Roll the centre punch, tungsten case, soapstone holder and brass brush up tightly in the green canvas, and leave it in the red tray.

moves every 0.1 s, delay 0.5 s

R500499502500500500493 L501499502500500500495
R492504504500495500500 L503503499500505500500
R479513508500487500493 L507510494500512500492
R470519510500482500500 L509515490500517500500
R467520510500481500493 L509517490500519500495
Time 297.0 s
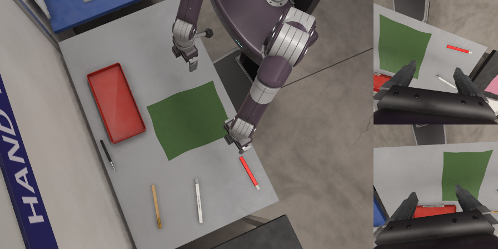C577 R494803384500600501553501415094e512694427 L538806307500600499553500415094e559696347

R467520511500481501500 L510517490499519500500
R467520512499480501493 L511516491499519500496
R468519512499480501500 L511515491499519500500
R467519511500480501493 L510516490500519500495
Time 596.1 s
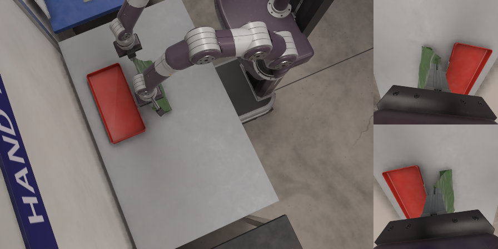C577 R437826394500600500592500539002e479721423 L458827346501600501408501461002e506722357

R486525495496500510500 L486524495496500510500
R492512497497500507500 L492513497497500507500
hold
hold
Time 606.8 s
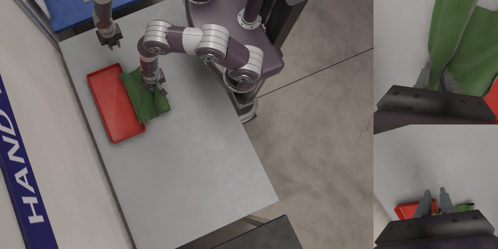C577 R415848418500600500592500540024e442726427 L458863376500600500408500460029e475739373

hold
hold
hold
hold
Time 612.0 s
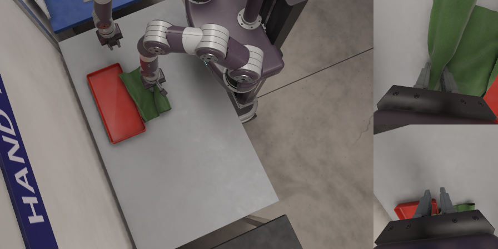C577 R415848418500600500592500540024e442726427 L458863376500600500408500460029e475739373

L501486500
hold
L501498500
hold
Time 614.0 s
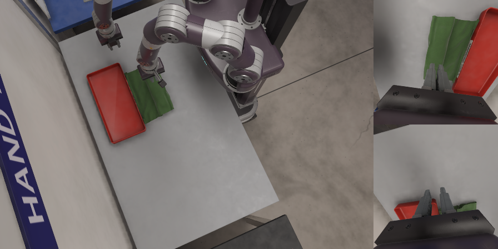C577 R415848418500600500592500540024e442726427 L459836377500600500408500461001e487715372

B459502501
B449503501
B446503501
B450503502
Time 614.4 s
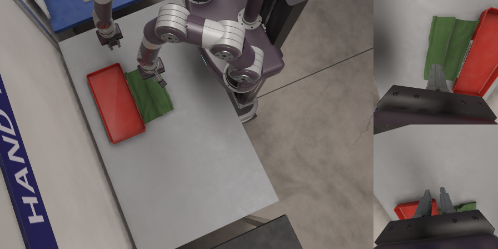C577 R415848418500600500592500540024e442726427 L460836377500600500408500461000e487715372

B462502501
B478501501
hold
hold
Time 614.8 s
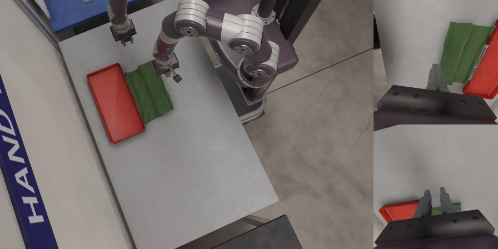C577 R429848423500600500592500540024e456726432 L473836381500600500408500460000e501714377

hold
hold
hold
hold
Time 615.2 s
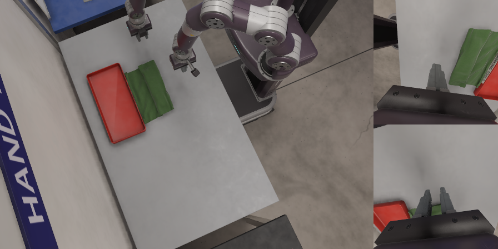C577 R445847428499600499592501540024e471726437 L490835387499600500408499460000e516715382

hold
hold
R499500484 L488505482500500500510
R499500470 L477509464500500500515
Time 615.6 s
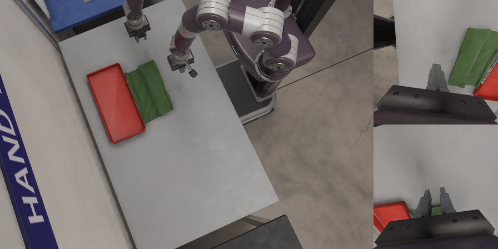C577 R444848428500600500592500540024e471726437 L488836386500600500408500460000e516715382

R498501461500501500500 L472512454
R497501461 L471512453500501500507
R496503462 L470513455
R495504464 L470513457
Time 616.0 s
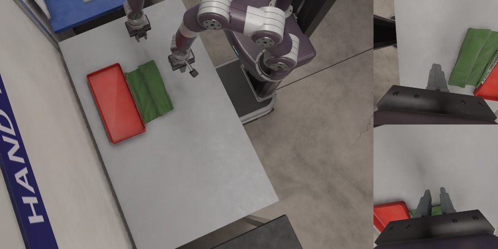C577 R444848428500600500592500540024e471726437 L488836386500600500408500460000e516715382

R494506465 L467516459
R493507465 L465519462
R491509465 L463522465
R491510468 L465521469500500501503
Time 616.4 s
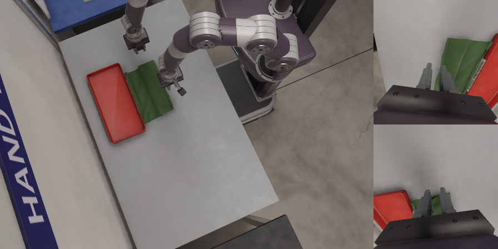C577 R443849412500600500592500539024e472729428 L476841368501600501408501461022e509721370

R494507480 L478513481
L492504493
hold
hold
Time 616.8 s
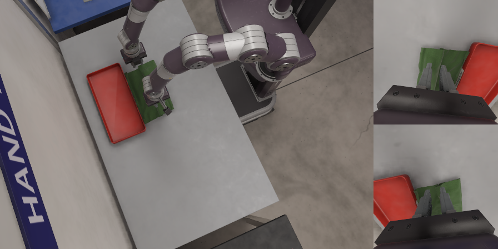C577 R440852398500600500592500539024e473736420 L462848351501600500408501461022e503733360

R501499501500501500500
L500500500
R500499500500500500500 L500500500
hold
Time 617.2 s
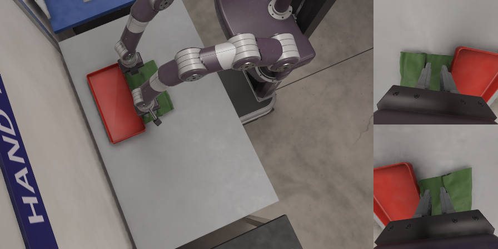C577 R437855390500600500592500539024e473742415 L454853344501600501408501461025e500744355

R501499501
hold
hold
L500499501
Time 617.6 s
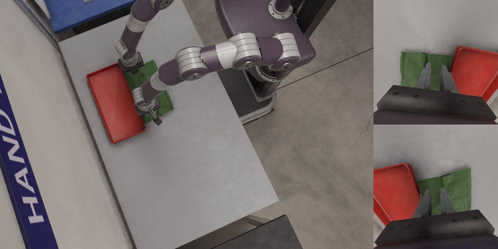C577 R437854390500600500592500539024e473742415 L454853344500600500408500461025e500744355

hold
hold
hold
R490508503500500500497 L496508496500500500497
R482517504 L491516493
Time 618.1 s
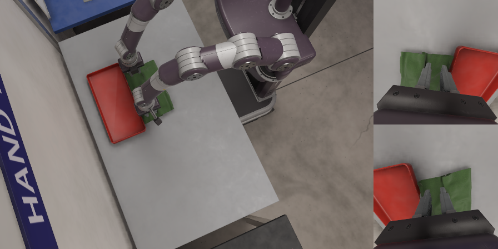C577 R437854391500600500592500539024e473742415 L454853344500600500408500461025e500744355

R486519503 L492519494
R495515501 L497515497
R500511501 L501511500
R501508501 L503508501
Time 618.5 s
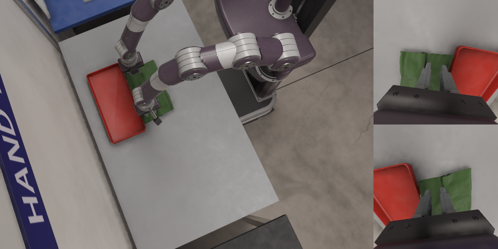C577 R437854391500600500592500539024e473742415 L454853345500600500408500461025e500744355

hold
hold
R501499500 L500499500
hold
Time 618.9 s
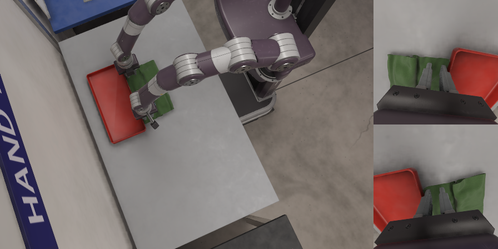C577 R432862391501600500592499539021e470751416 L451861342501600501408501461022e498753353

hold
R501499500
R501500500 L501500500
R501502500 L501502500
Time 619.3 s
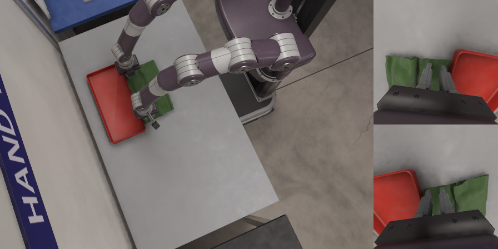C577 R432864392500600500592500539021e470753416 L451863342500600500408501461022e498755353

R501503501 L501503500
R501503501 L501503501
L501502501
R501502500
hold
L501502500
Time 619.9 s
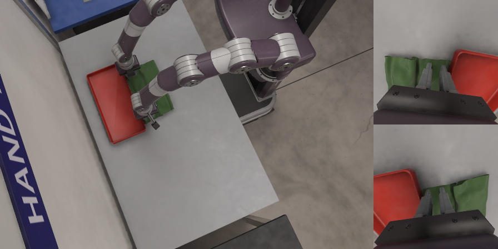C577 R432864391500600500592500539021e470754416 L451863342500600500408501461022e498755353

hold
hold
R501502501500500500490 L501502501500500500490
R501502501500500500490 L501502501500500500490
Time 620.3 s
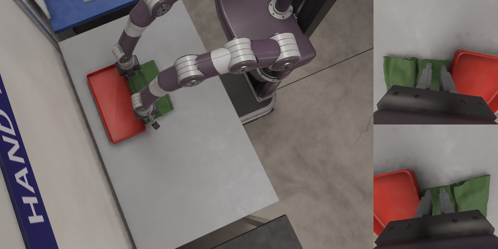C577 R432865391500600500592500539021e470754416 L451864342500600500408500461022e498756353

R501502501500500500490 L501502501500500500490
R501502501500500499494 L502502501500500500494
R502502501500500499495 L502502501500500499494
hold
hold
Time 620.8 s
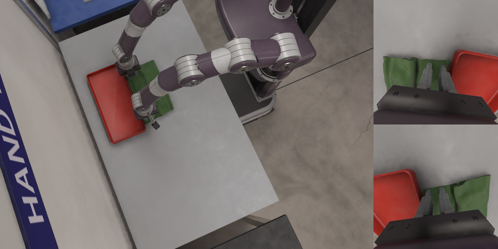C577 R432865391500600500592500539020e470755416 L451864342500600500408500461020e498756353

hold
hold
hold
hold
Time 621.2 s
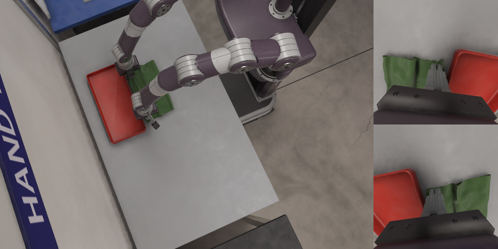C577 R432865391500600500592500539002e470755416 L451864342500600500408500461002e498756354

hold
hold
hold
hold
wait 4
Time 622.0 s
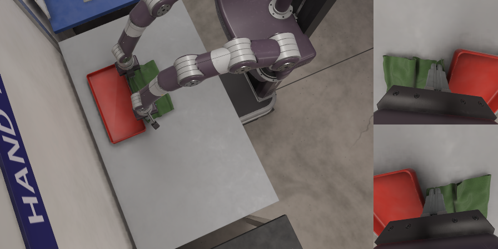C577 R432865391500600500592500539002e470755416 L451864342500600500408500461002e498756354

hold
hold
hold
hold
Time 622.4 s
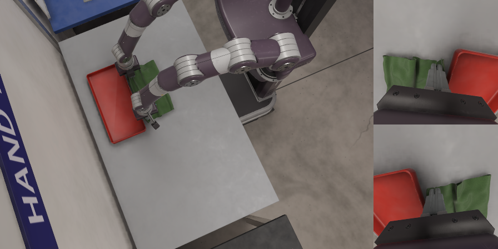C577 R432865391500600500592500539002e470755416 L451864342500600500408500461002e498756354

hold
hold
hold
hold
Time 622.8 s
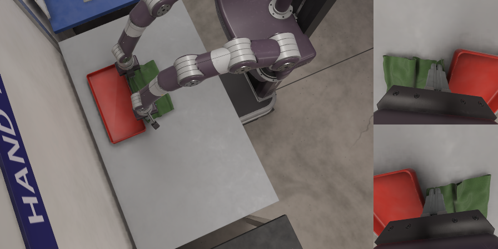C577 R432865391500600500592500539002e470755416 L451864342500600500408500461002e498756354

hold
hold
hold
hold
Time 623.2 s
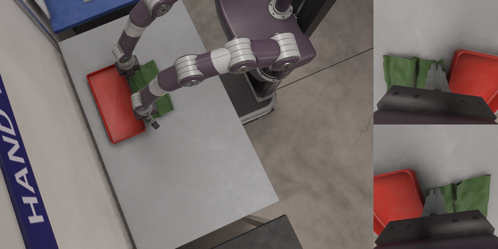C577 R432865391500600500592500539002e470755416 L451864342500600500408500461002e498756354

hold
hold
hold
hold
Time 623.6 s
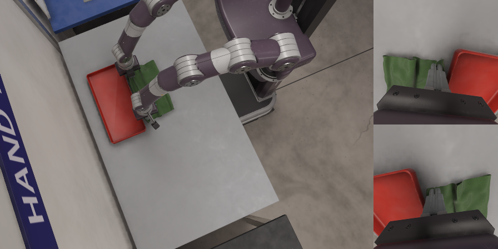C577 R432865391500600500592500539002e470755416 L451864342500600500408500461002e498756354

hold
hold
hold
hold
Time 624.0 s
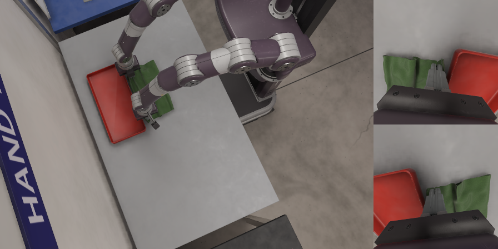C577 R432865391500600500592500539002e470754416 L451864342500600500408500461002e498756354

hold
hold
hold
hold
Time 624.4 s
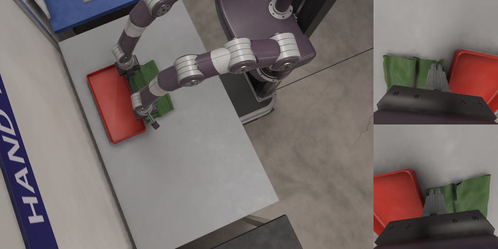C577 R432865391500600500592500539002e470754416 L451864342500600500408500461002e498756354

hold
hold
hold
hold
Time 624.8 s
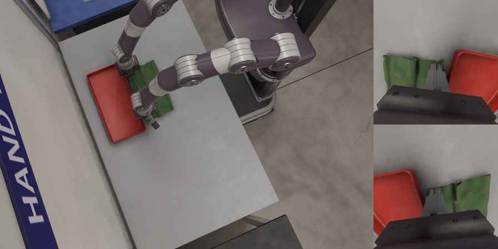C577 R432865391500600500592500539002e470754416 L451864342500600500408500461002e498756354

hold
hold
hold
hold
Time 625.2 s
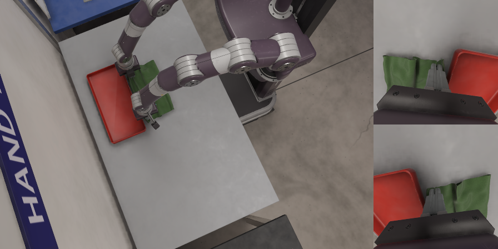C577 R432865391500600500592500539002e470754416 L451864342500600500408500461002e498756354

hold
R504492502 L505491501
R508480504 L508480502
R513467505 L512467505
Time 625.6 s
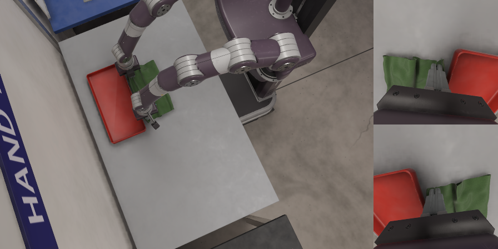C577 R432865391500600500592500539002e470754416 L451864342500600500408500461002e498756354

R520462508 L519461508
R525460510 L523460510
R528463512 L526463511
R531468513 L530467513
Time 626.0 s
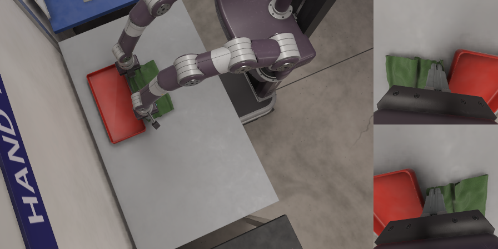C577 R432863392500600500592500539002e470753416 L452862343500600500408500461002e498755354

R534473514 L534471514
R538478515 L538477515
R541484517 L541484516
R543493518 L542493518
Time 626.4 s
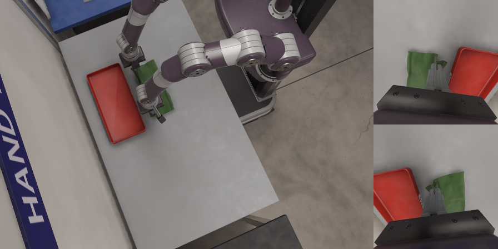C577 R440848395499600500592501539002e474736418 L459847346500600500408499461002e502738355

R543502517 L543501518
R542509517 L542509517
R540515516 L540514516
R537522515 L537521515
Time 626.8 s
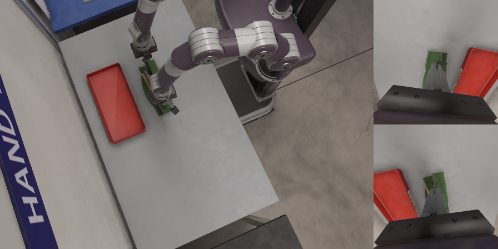C577 R454838401499600500592501539002e482721421 L473836352500600500408499461002e510722359

R533528514 L534527514
R530530512 L530530512
R526529511e495526486 L527529511
R521526509e495525488 L522525509e489522504
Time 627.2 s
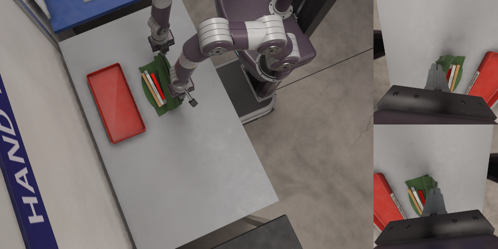C577 R469838407500600500592500539002e488715422 L488837358500600500408500461002e515716362

R517522507e496523489 L517522507e489521504
R514520506 L514520505e490520503
R513519506 L512518505
R508512503 L509511503
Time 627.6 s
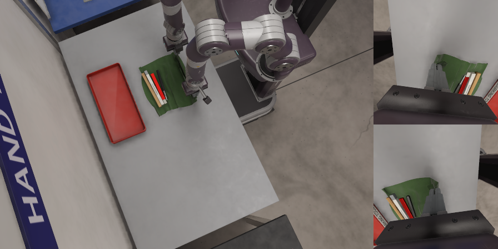C577 R485851413500600500592500539002e489722418 L503849364500600500408500461002e514722365

L504504502
hold
R501499501
hold
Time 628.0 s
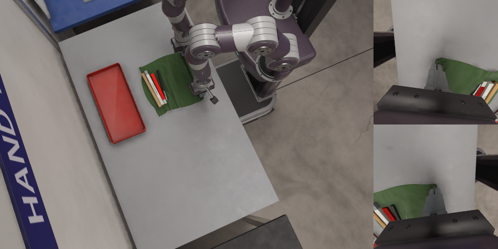C577 R491860416500600500592500539002e487732413 L510859367501600500408501461002e509731367

R504501502 L503500501
R506503503500500500511 L507502502
R506503502 L509502503
R503500501500500500513 L508502504500500500516
R502493501 L505501503
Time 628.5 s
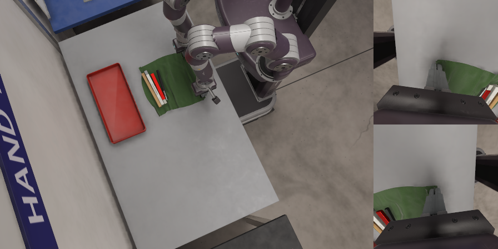C577 R492862417500600500592500539002e487736412 L511861368500600500408500461002e508734368

R500485500500500500509 L503498501500500500520
R493480497 L501487500
R484478494500500500510 L498476499500500500514
R474481490 L483474493
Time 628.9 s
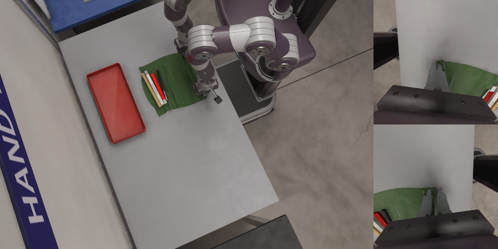C577 R494864418500600500592500539020e487737411 L514862369500600500408500461002e508735368

R466485487500500500507 L468477486500500500508
R460490485 L458485480e497488484
R458493484500500500507 L453492478500500500508e494497484
R458495484 L452496478
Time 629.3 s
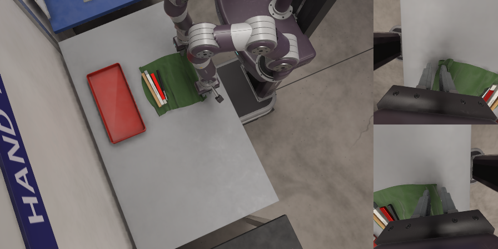C577 R493859417500600500592500539029e488732412 L515860369501600500408501461022e509734369

R459495484500500501507 L452495478500500501508
R459494484500500501500 L452494477
R462495486 L456495479
R475497491 L472496487
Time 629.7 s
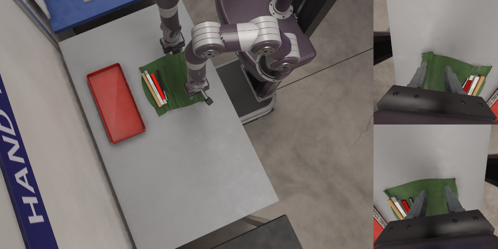C577 R478852411500600500592500539053e485725417 L501851363501600500408501461052e511725364

L490498495
L500499500
hold
hold
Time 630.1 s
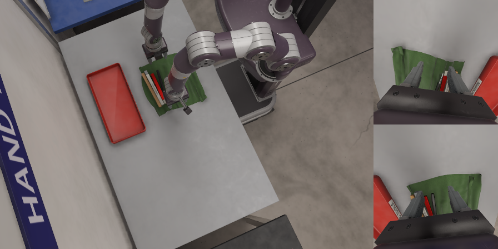C577 R460850404501600500592499539060e481727418 L481849353500600501408501461060e508727359

hold
L500500500
hold
hold
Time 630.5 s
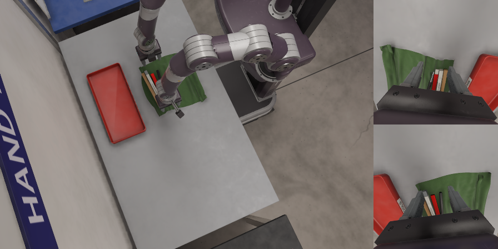C577 R456850403500600500592500539060e479729419 L476848351500600500408500461060e506729357

hold
R507508491500501500482 L495499489500500500485
R513517481500503500464 L489500479500500500470
R517521475500504500500 L486500473
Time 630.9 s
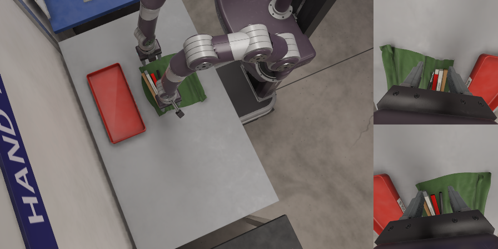C577 R456850403500600500592500539060e479729419 L476849351500600500408500461060e506729357

R516519476500503500500 L487500474
R511512486499502500500 L492499484
R505504496
hold
hold
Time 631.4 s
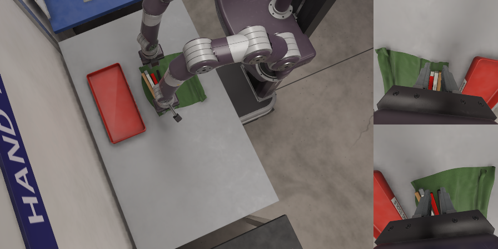C577 R459855398500600500593500536024e480732415 L473849345500600500408500461030e506731354

hold
hold
R501500501500500500496
R501502502 L501499500
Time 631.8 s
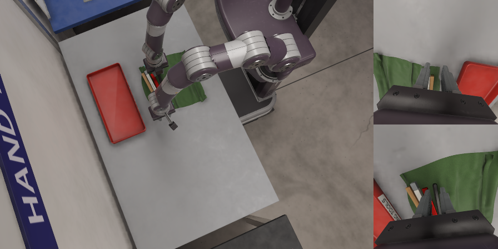C577 R463859392500600500594500534024e482737410 L470849339500600500408500461030e505733350

R501504503
R500505503
R500505504
R501504504
